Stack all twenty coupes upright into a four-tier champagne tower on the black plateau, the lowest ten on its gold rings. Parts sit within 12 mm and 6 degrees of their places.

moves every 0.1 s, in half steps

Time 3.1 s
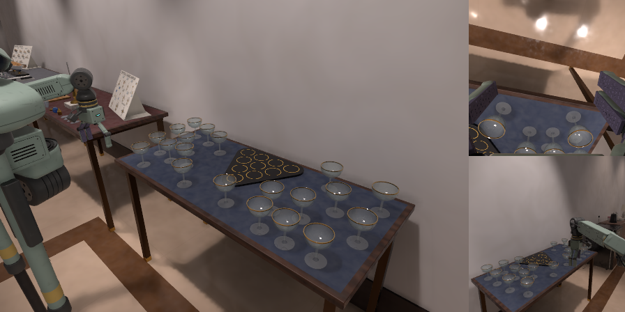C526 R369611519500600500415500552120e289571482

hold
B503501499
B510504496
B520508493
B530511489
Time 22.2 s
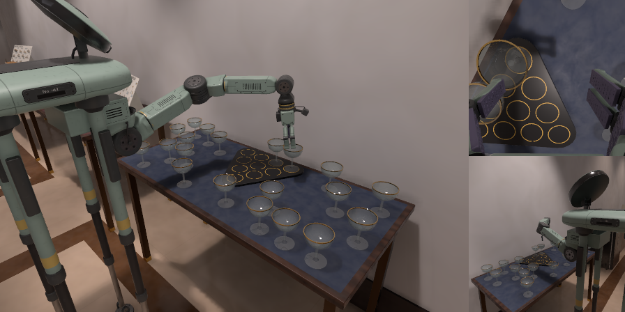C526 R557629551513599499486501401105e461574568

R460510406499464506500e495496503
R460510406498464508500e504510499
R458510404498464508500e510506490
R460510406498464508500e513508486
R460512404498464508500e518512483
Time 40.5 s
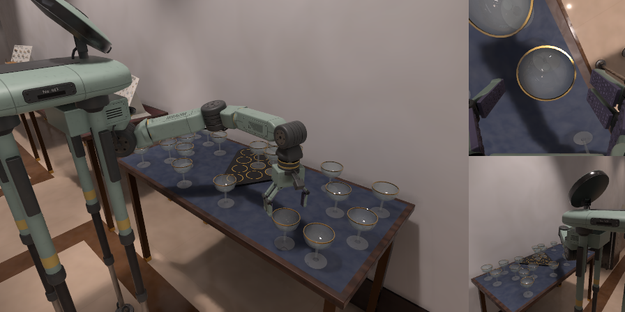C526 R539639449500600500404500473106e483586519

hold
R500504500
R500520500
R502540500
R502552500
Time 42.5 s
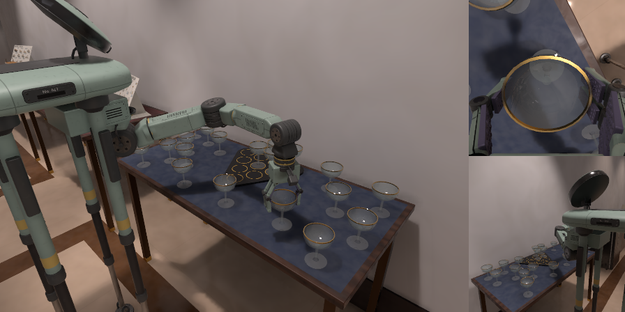C526 R537641457501600500402501479087e482586529

R483486595500522502500
R482494602502524502500
R480498608502524502500
R480500608500524502500
R480500608500524500500
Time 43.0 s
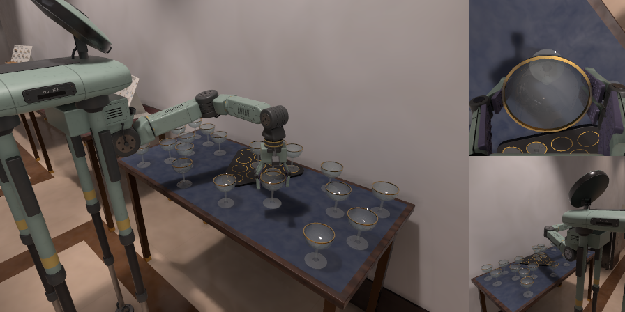C526 R532639488501600499400501504087e474585554

R481500606502524500500
R480500608502526502500e454512577
R481500606500524502500
R483500605500524502500
R482498602502524500500
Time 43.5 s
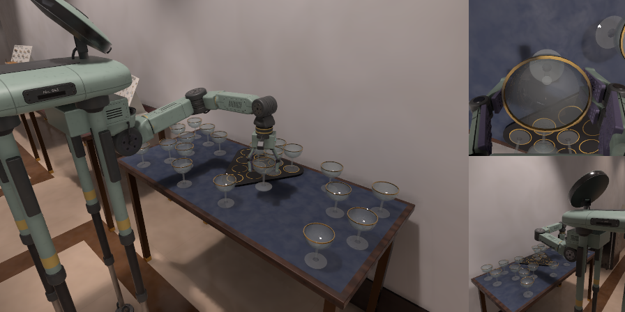C526 R527639514500600499403500525087e460587575

R481500606502524500500
R481500606500524500500
R481500606500524502500
R481500604502524502500
R485504595502522500500
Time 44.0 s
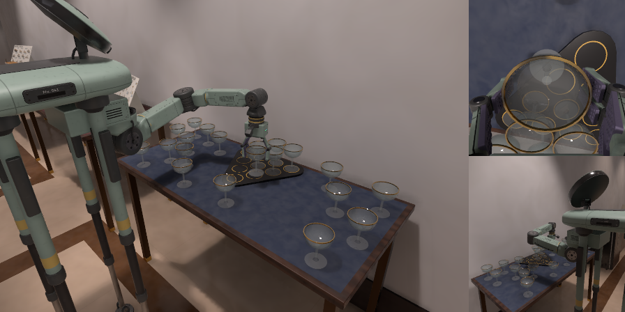C526 R521639546500600500413500549087e445590589

R486508581500518500500
R489514557500512500500
R492516539502508500500
R498510518
R501502504
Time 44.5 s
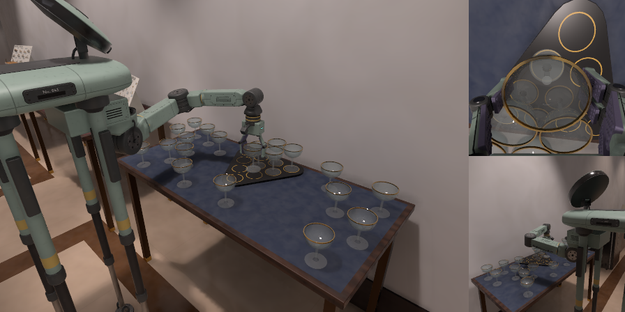C526 R519642557500600500417500556087e437592594

hold
hold
R504516503
R507532507
R505536505
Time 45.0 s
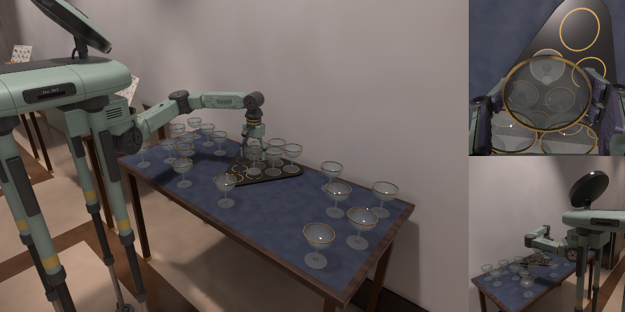C526 R520646558500600500417500556087e437594594

R504530503
R502520502
R500514500500500500519
hold
R500502500
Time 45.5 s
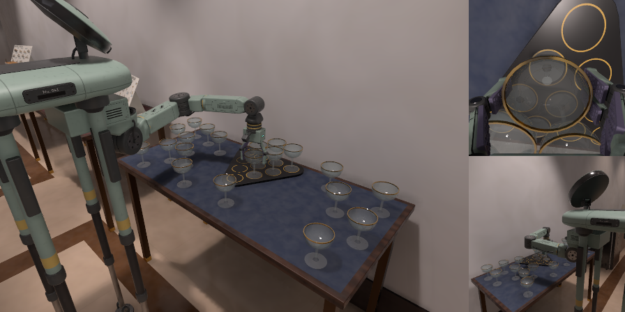C526 R520651558500600500417500556094e438597595

R500500500
hold
hold
R500496500
R500482500
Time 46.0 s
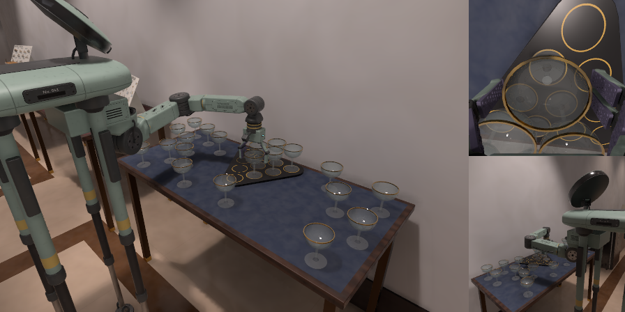C526 R520650558500600500417500556106e438596595

R500462500
R498438502
R495422507
R485422526
R475434546e461458511
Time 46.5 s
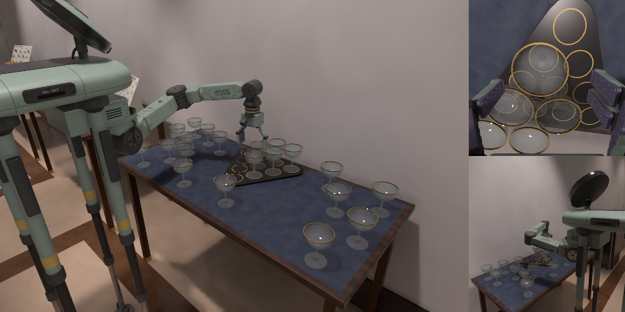C526 R518632562500600500417500556106e436588594

R460460566e444460517
R452484578e430480525
R446500589
R443508593
R440512596
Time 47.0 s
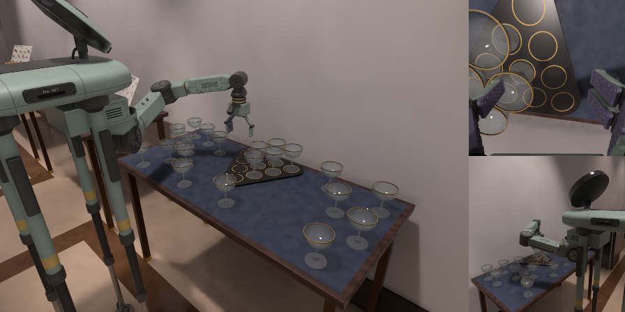C526 R503630585500600500417500556106e417584600

R442510595
R442514597
R442516595
R442518595
R442520595
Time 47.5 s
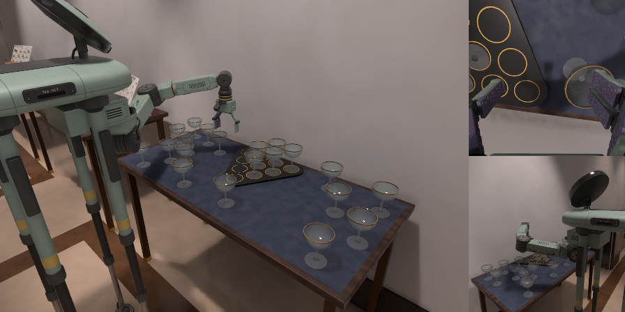C526 R487634611500600500417500556106e400588604

R448520586
R455518573
R467518553
R479518535
R491512516
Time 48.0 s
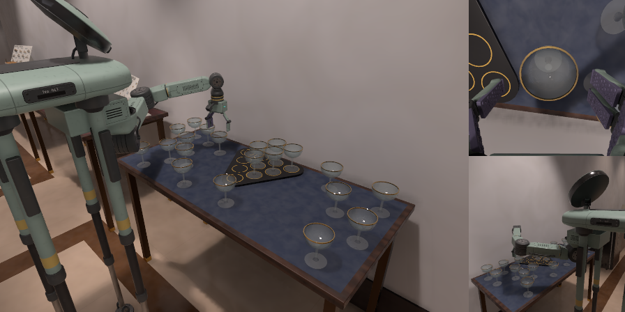C526 R478639626500600500417500556106e391592605

hold
hold
hold
R500520498
R500542498
R500554500
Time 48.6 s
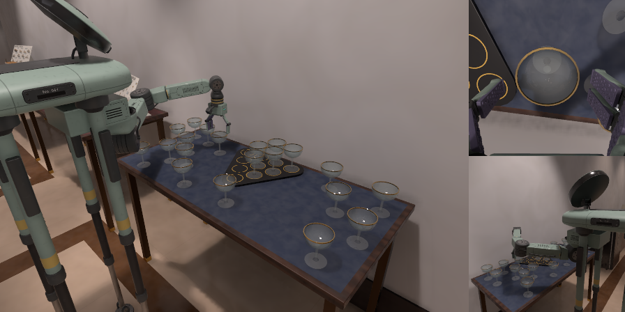C526 R477644626500600500417500556106e390594605

R500552500
R500542500
R500530500500500500473
R498518500
R500508500
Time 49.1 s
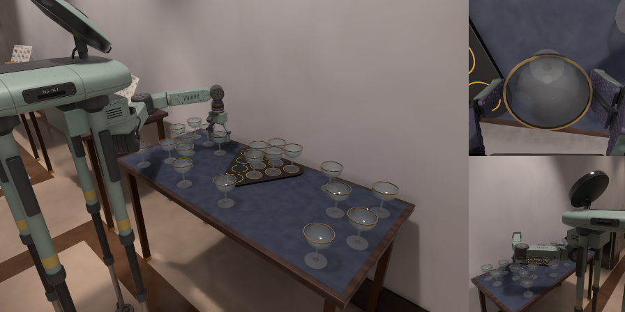C526 R477654626499600500417500556102e390599606

hold
hold
hold
R500498500
R500484500
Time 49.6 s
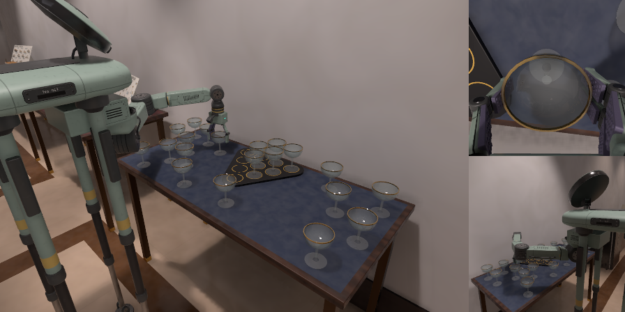C526 R477654626500600500417500556087e390599606

R502466498
R515448495500494500490
R531440488500488500500
R553450482500482500500
R570464475500474500500
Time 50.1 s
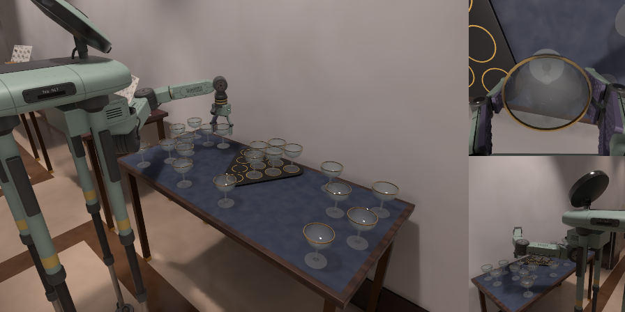C526 R484641624500600500413500549087e397592605

R584482470500470500500
R594490466500466498500
R594498466502466498500
R593500465502466498500
R595500464500464498500
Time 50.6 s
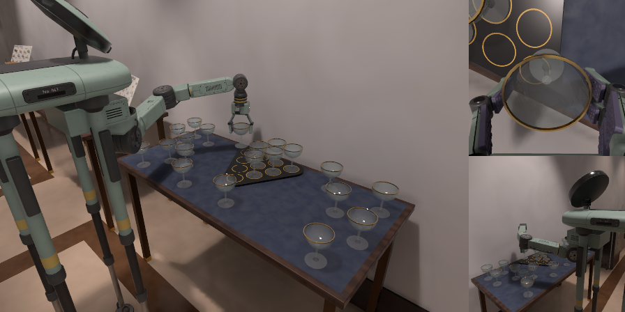C526 R509639615500600500402500519087e421590601

R592500467500466498500
R584502470500470500500
R570508475502474500500
R552514484502480498500
R533516490500488498500
